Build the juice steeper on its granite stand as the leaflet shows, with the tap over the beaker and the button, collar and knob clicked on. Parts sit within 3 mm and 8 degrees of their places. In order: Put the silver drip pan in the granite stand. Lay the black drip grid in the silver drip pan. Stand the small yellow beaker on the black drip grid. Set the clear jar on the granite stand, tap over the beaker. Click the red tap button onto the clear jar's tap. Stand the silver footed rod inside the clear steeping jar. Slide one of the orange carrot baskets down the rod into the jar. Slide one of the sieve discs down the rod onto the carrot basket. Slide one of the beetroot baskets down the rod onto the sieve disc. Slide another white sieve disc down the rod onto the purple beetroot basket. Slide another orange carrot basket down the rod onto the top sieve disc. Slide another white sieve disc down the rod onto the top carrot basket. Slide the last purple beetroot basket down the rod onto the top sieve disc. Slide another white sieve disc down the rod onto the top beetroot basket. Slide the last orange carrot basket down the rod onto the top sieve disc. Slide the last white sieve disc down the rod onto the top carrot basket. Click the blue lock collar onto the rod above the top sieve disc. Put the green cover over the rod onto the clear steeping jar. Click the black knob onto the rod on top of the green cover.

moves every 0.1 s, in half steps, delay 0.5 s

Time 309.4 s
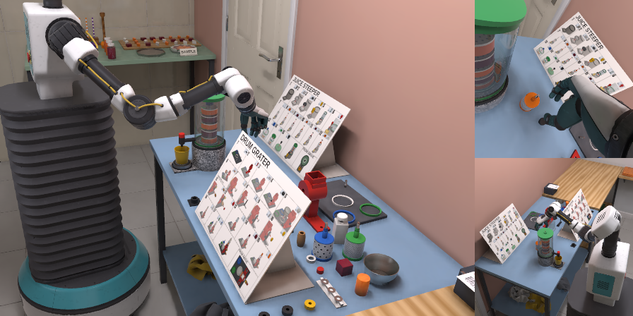C527 R517668618499600502558499581034t515522624i523570625m506571625r490540565l478539559e427636593

R503514500
R499502501
hold
hold
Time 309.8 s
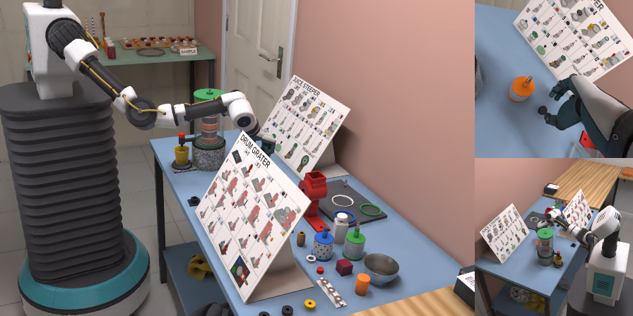C527 R524686611499600501576500565036t515521624i524572625m506573625r490540566l478539559e428639599

hold
hold
R497492503
hold
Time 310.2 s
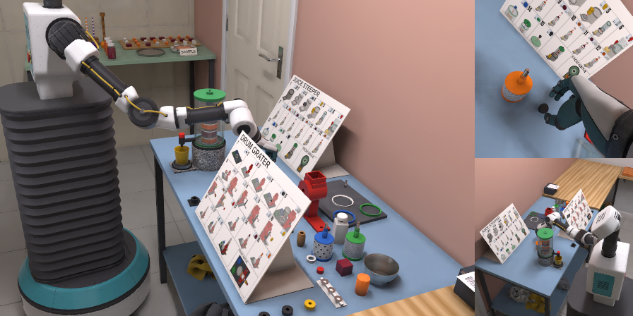C527 R526691611500600500581500559036t515521624i524572625m506573625r490540566l478539560e429640601

hold
R497496500
hold
R497498500
R496508501
R494520500
R494530500
R496532501
R497528503
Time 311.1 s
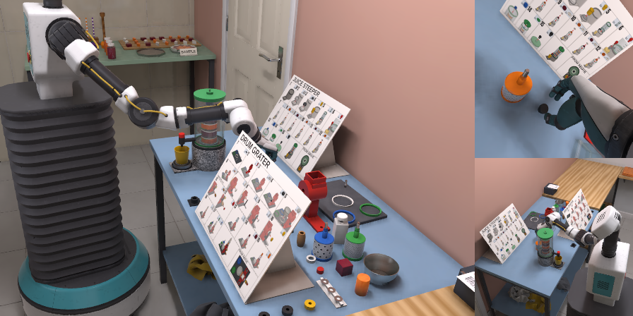C527 R526691611500600500581500559036t515521624i524572625m506573625r490540566l478539560e429640601

R497518503
R497508500
hold
hold
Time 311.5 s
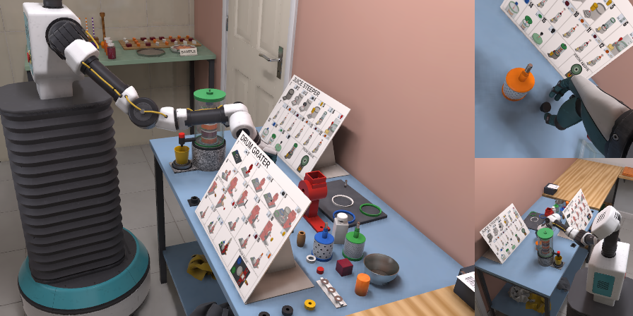C527 R526695610500600500581500559036t515521624i524572625m506573625r490540566l478539560e429641602

R496494501
hold
Rt500505500i500496500m500495500
hold
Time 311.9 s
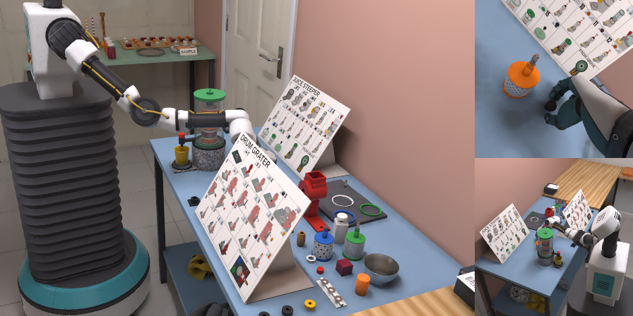C527 R526701611500600500581500559036t515521624i524572625m506573625r490540566l478539560e430640605

Rt500505500i500496500m500495500
Rt500504500i500496500m500495500
Rt500504500i500496500m500495500
Rt500504500i500496500m500495500
Rt500504500i500496500m500495500
Rt500499500i500495500m500500499
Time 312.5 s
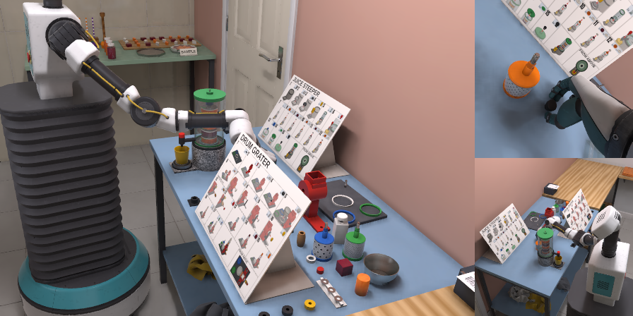C527 R526701611500600500581500559029t515525624i524569625m506569625r490540566l478539560e429640605

Rt500505499i499499500m500497499
Rt501514496i499496498m500494497r500500498l501500498
Rt502517495i499495498m500492497r500500497
Ri499494498l501500497
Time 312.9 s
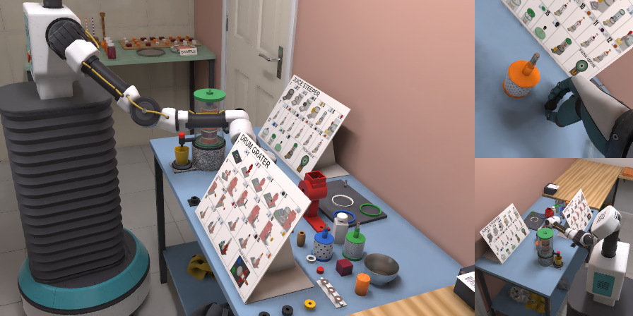C527 R526701611500600500581500559021t515529624i524565625m506564626r490540566l478539560e429640605

Rt501515496i499493498m500492497r500500497
Ri498492498r500500497l500500498
R496492501m500491497r500500497l500500498
R496476501t501516495r500500497l500500498
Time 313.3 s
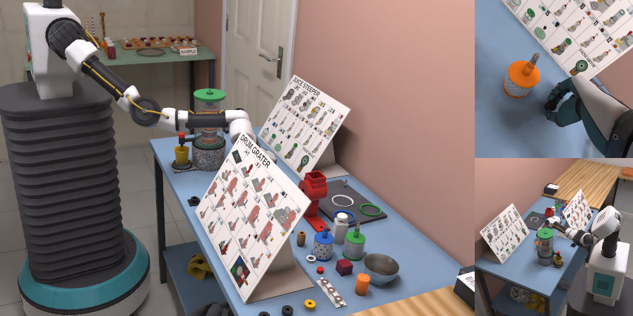C527 R526701611500600500581500559019t515529624i524564625m506563625r490540566l479539559e429640605

R496456501t501517495r500500497l500501498
R493432501500498500500l500501498
R487412504500492500500t501518494i499492497m499491496r500501498l500501498
R480396508500484500500i499491497l500501498
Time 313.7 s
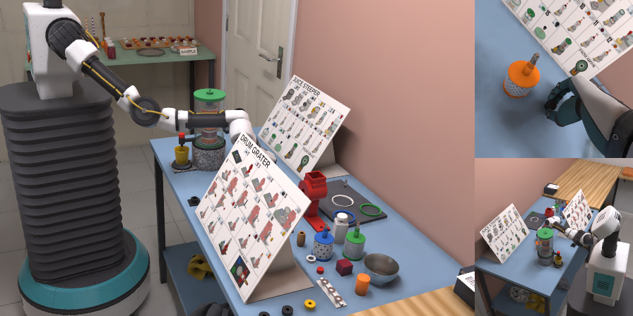C527 R526701611500600500581500559018t516530624i524564625m506563625r490540562l479540556e429640605

R474388511500478500500t501520493i499490497m499490495
R469386516500476500500t501521493r499501499l500501499
R466388519500472500500m500490496
R463390525500472500500r499501499
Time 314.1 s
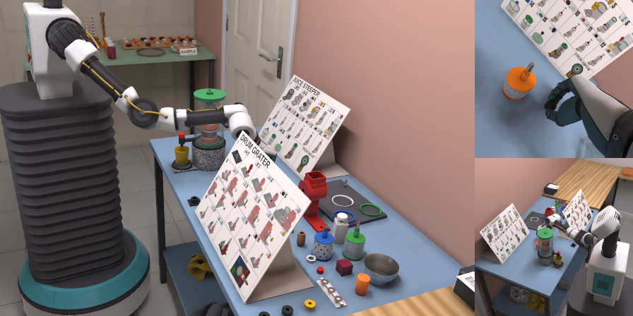C527 R526693611500600500580500560017t516530624i523563625m507562626r490540559l479540553e428641601

R463390528501472501500
R461392535501474501500
R460394539501476501500
R457396544500480500500
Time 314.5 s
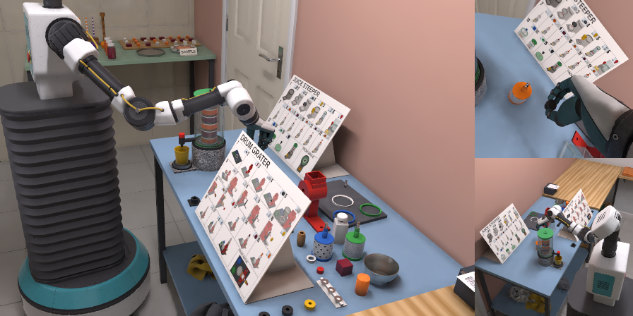C527 R521672613501600500572500570017t516531624i524563625m506562625r490541557l478541551e427637593

R454400547500482500500
R447406551501482501500
R438412554501482501500
R430424557500482500500
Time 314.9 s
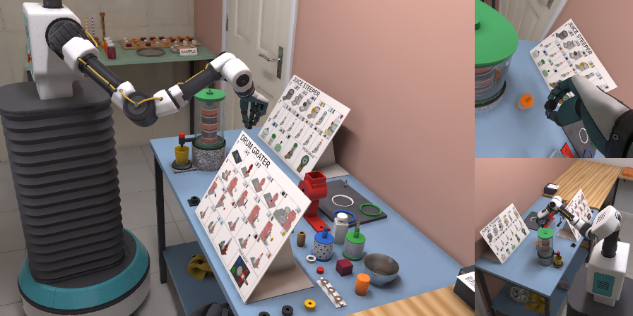C527 R514650618501600500557500583017t516531624i524563625m506562625r490542556l478542551e429631589

R421434556500480500500
R417454552501480501500
R420474544501480501500
R439500529500484503500
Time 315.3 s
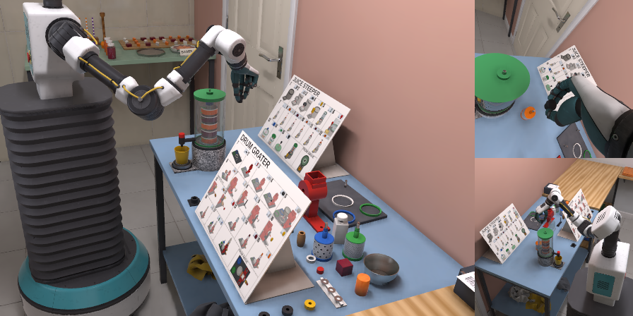C527 R505630628501600500544500590017t516531624i524563625m506562625r490542556l478542551e433627591

R461514518500490503500
R481512510
hold
hold
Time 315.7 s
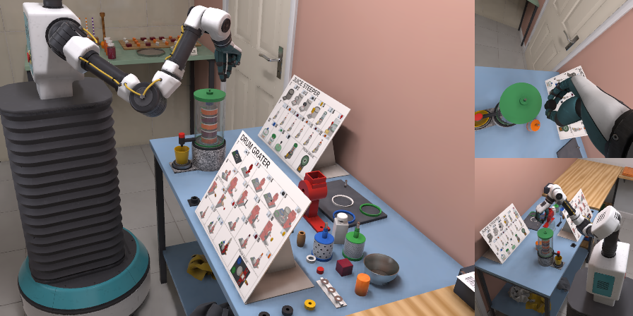C527 R490617638501600500532500595017t516531624i524563625m506562625r490542556l478542551e434625591

hold
R496514499
R494532497
R494536497
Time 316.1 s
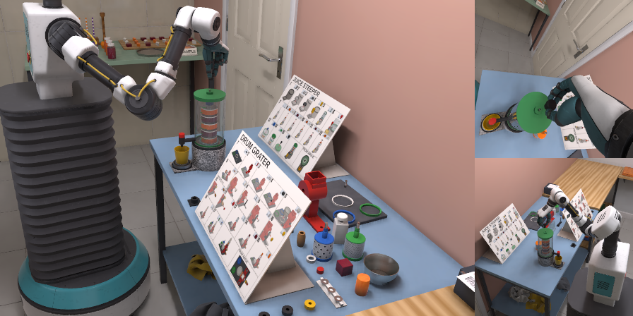C527 R481618642500600500524500597017t516531624i524563625m506562625r490542556l478542551e431626588

R496530499
R496524501
R497520503
hold
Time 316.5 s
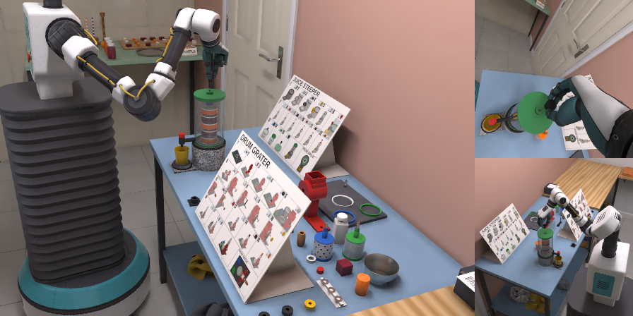C527 R480621642500600500524500597017t516531624i524563625m506562625r490542556l478542551e430626586

hold
R499498501
R499498501
hold
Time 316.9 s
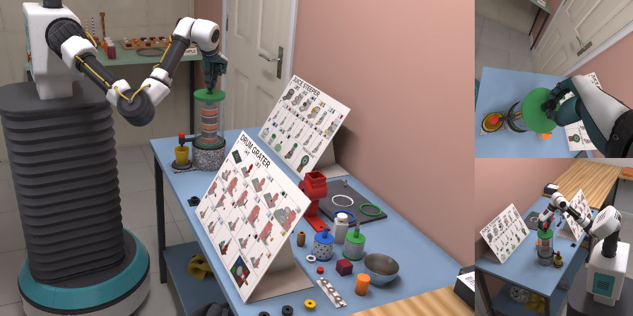C527 R480627642500600500524500597017t516531624i524563625m506562625r490542556l478542551e426628582

hold
R496498501t500510497i499495499m500494498
Rt499500500i500499500m500499500
R496498501t500498500i500502500m500502500
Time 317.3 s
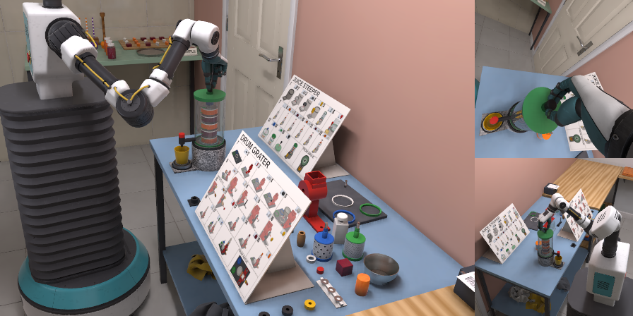C527 R480628642500600500524500597017t516531624i524563625m506562625r490542556l478542551e426628582

Rt500496500i500504500m500504500
R496488501i500505500m500505500
R496476501i500503500m500503500
R499472501m500502500r500499502l500499501
R499478501m500501500r500499506l501498505
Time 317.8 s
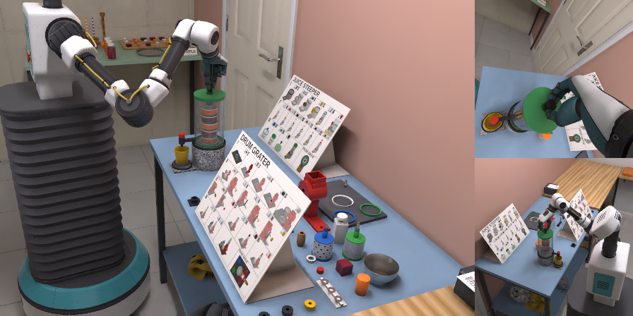C527 R480628642500600500524500597018t515529624i524563625m507562626r490542556l478542551e425628581

Rl500499503
Ri499500500l501499505
Rr500500502l501499504
R497496503t500512500i500488500m500488500r500499504l501499504
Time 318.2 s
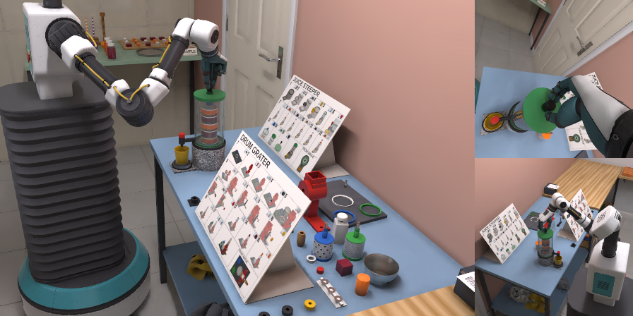C527 R480627642500600500524500597027t515526624i524568625m507567626r490542556l478542551e426627581

R497494503t500502500i500499500m500499500
Rt500503500i500496500m500496500
Rt500505500i500495500m500495500
Rt500505500i500494500m500494500
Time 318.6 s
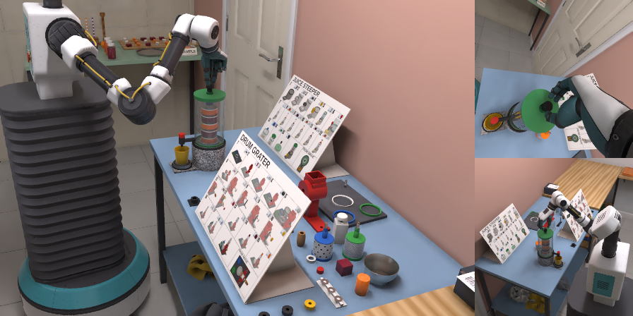C527 R480624642500600500524500597027t515526624i524568625m507568626r490541562l478540555e427627582

Rt500505500i500494500m500495500
Rt500502499i499497499m500498499
Rt500502499m500498499r500500499l500500499
Rt500501500m500499500r500501500l500500501
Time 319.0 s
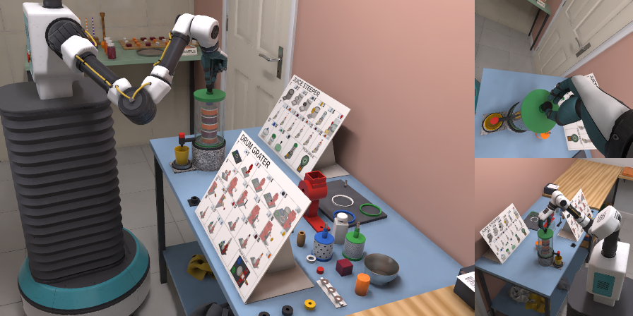C527 R480624642500600500524500597019t515530625i524564626m507564626r490540566l479539559e427627583

hold
Rr500500501l500500501
hold
hold
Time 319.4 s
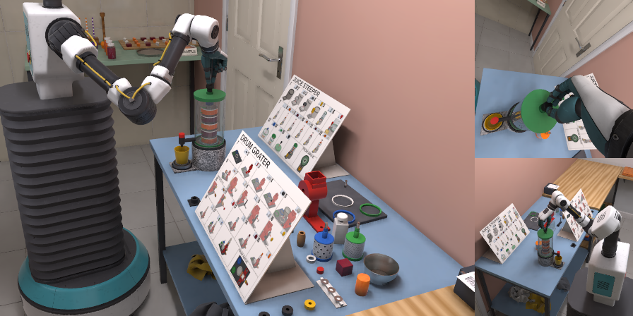C527 R480624642500600500524500597005t515536624i524556625m507557625r490540566l479539559e427627583

R499498501
R499500501
hold
R496504501
R496512501
R497518500m500501500
R499526499i501501501
R500532497m500502501
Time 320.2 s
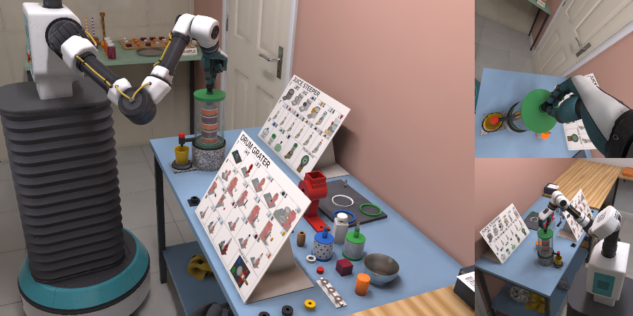C527 R480624642500600500524500597004t515537624i523556625m507556626r490540566l478539560e427627583

R500536497499498504500t500501500
R500540497i501502501m500503501
R500542497m500503502
Ri501503501
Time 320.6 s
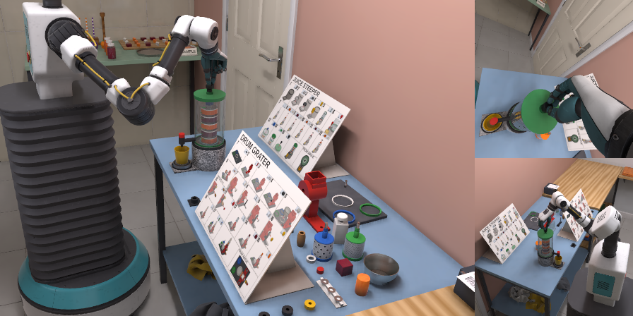C527 R480625642501600501524499597003t515537624i523555625m506555624r490540566l478539560e426627582

R506500503500500500500m500504502
Ri502503502
Ri501502501
Rt500499500i500499500m500499500
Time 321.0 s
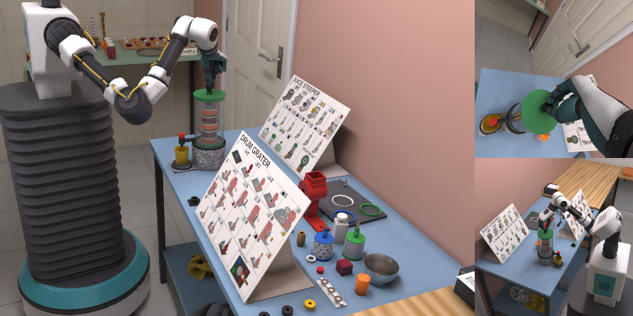C527 R479625642502600502524498597003t515537624i523555625m506555624r490540566l478539560e426627580

Ri499499499m500498499
Ri499499499
R497496503t500499500i499499499
R499492501
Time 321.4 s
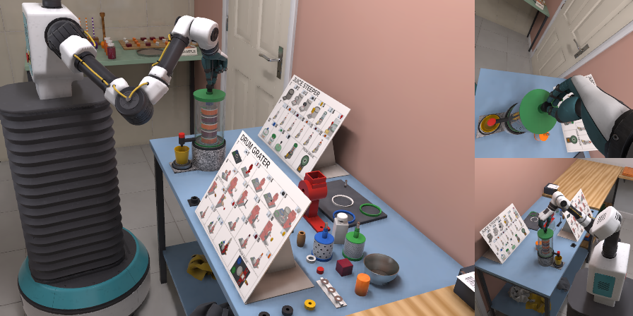C527 R481625642502600503524497597005t515538624i524558626m506559626r490540566l478539560e426627580

R499488501
R497484503
R497484503
hold
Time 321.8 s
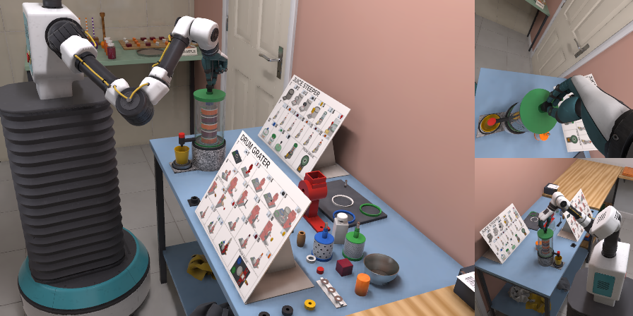C527 R480625642502600502524498597005t514537624i524557625m506557626r490540566l478539560e426627581

hold
hold
hold
hold
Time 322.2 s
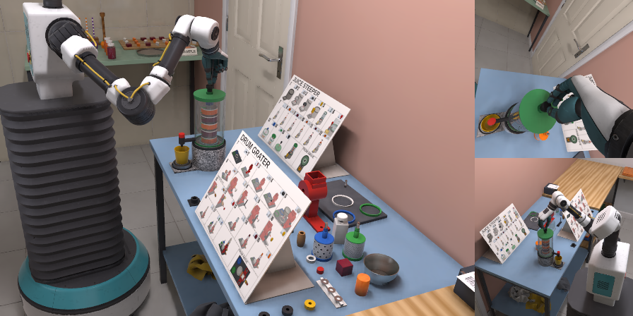C527 R480624642501600502524498597005t514537624i523557625m506557625r490540566l478539560e427626581

R496498501
hold
R497498503
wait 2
R496502499497500503500t501493500i500507500m500506500
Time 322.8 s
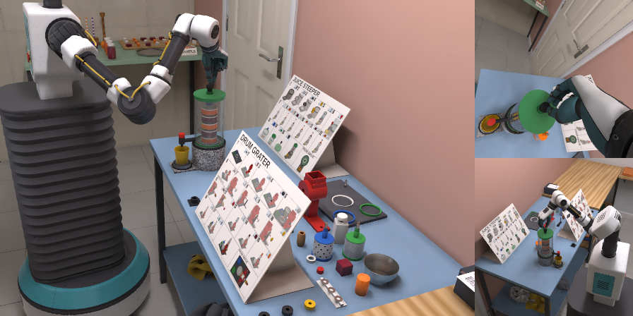C527 R480623642502600502524498597005t514537624i523557625m506557625r490540566l478539560e427626582

R493506498496500504500t501489500i500512500m500511500
Rt500490500
hold
hold
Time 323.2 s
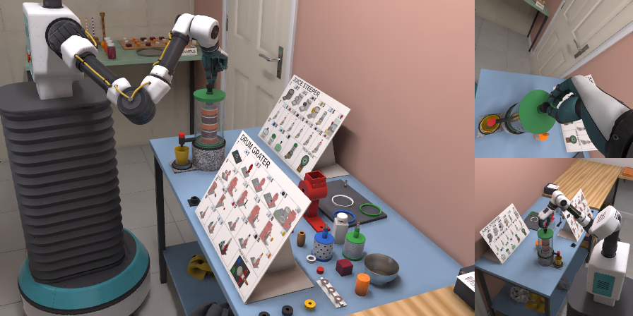C527 R480623642502600502524498597005t514537624i523557625m506557625r490540566l478539560e427626582

hold
R497498500
R497500500
R497506500
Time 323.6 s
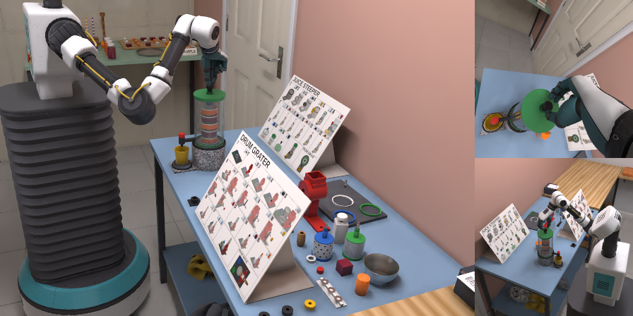C527 R480625642500600500524500597026t515527624i523568625m506567625r490540566l478539560e427627582

R497512503
R497516503
R497516503
R499510501
hold
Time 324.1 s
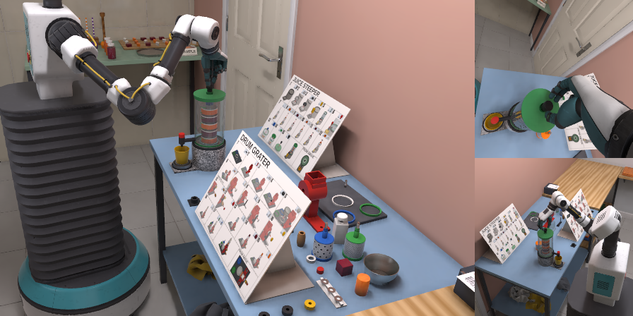C527 R480625641500600500524500597028t515525624i523569625m506568625r490540566l478539560e427627582

hold
Rt500505500i500497500m500495500
hold
Rt500505500i500497500m500495500
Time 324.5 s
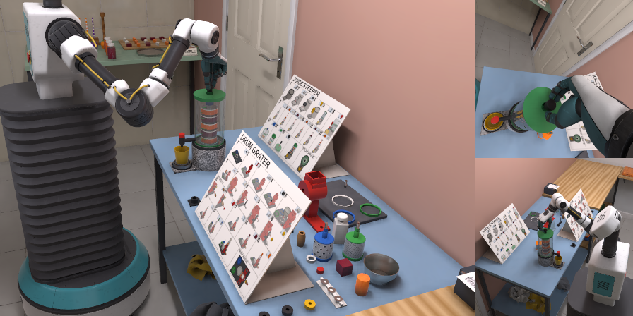C527 R480628641500600500524500597028t515525624i523569625m506568625r490540566l478539560e425628581

Rt500499500i500496500m500499500
Rt501500500i500501500m500499499
Rt500502499r500500499l501500499
Rr500500498l501500498
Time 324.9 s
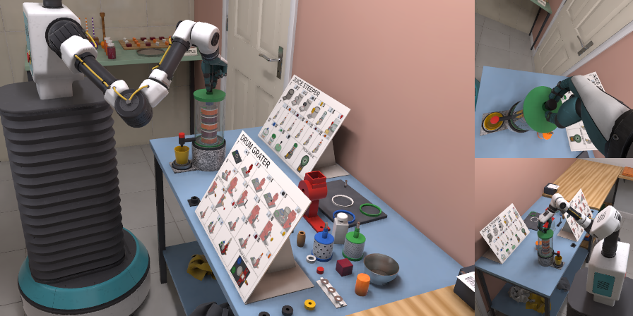C527 R480629641500600500524500597024t515528624i523567625m506566625r490540566l478539560e425628580

Rt500502500m500498500
R496496501t500501500
R497494503i500499500
R497492503
R499490504
R497488503
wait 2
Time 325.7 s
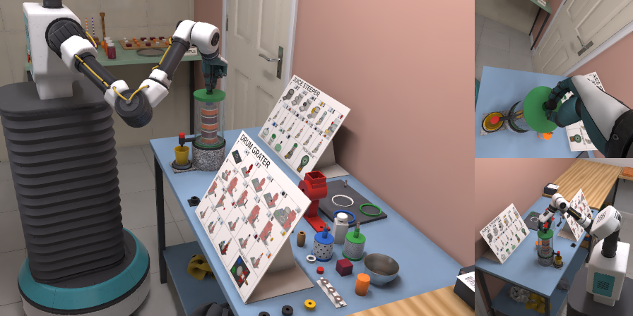C527 R480629641500600500524500597022t515529624i523567625m506564626r490540564l479539558e425628580

hold
hold
Rt500501500m500499500
Rt500499500i500501500m500501500
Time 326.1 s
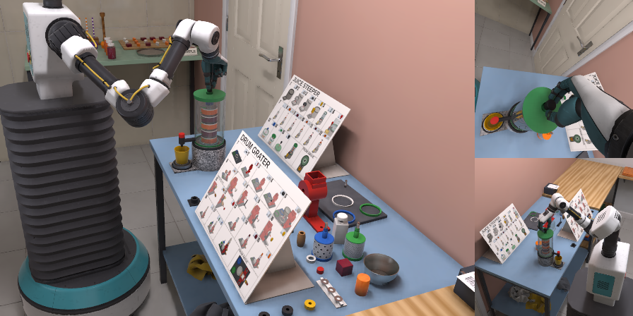C527 R480628642499600500524500597021t515529624i523566625m506563626r490540564l479539558e426628581

Rt500496500i500504500m500504500
Rt500494500i500505500m500506500
Rt500496500i500502500m500507500
Ri500501500r500500501l500500501
Rt500499500m500502500
R499492501t500497500i500503500m500503499
R497478503r500500501
R497464500499502499500t500494500i500505500m500505500
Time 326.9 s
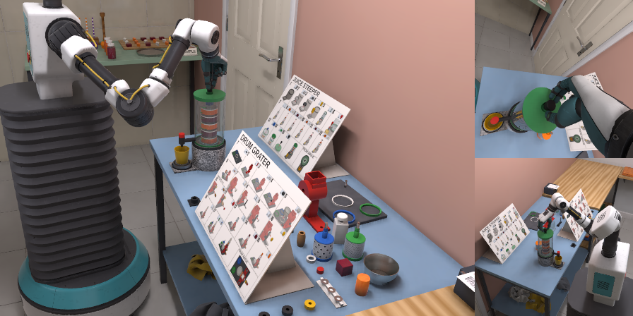C527 R480628642500600500524500597028t515525624i523569625m506567626r490540564l479539558e426628581

R503450494499506499500t501488500i500512500m500511500
R510442485500514500500
R520442469500526500500m500507500
R529444455500538500500t500497500
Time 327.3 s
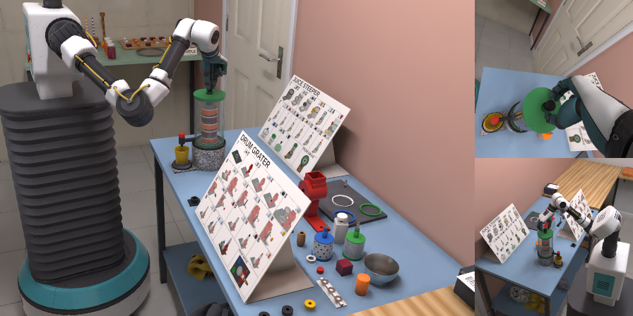C527 R480627642500600500524500597033t515523624i523571625m506572625r490540565l479539559e426628581

R532450453500540500500
R531452457500536500500
R522462468500528500500
R515470478499520499500
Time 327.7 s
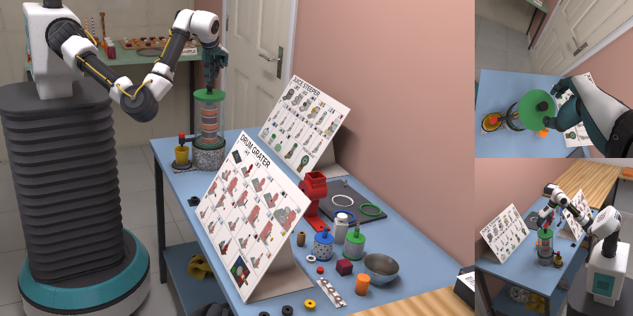C527 R481619640500600500529500596055t515512624i523582625m506582625r490540566l479539559e429625583

R506482489499510499500
hold
hold
hold
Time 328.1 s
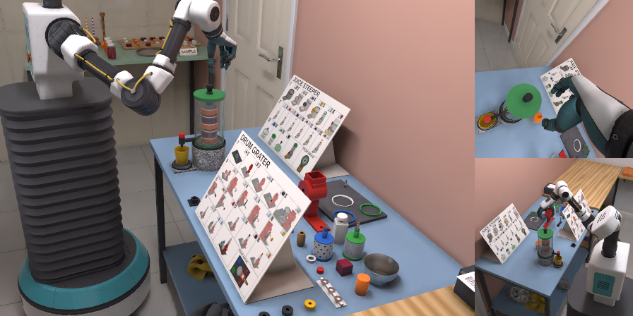C527 R488609631500600500553500585060t515509624i523584625m506584625r490540566l479539559e431619582

hold
hold
hold
hold
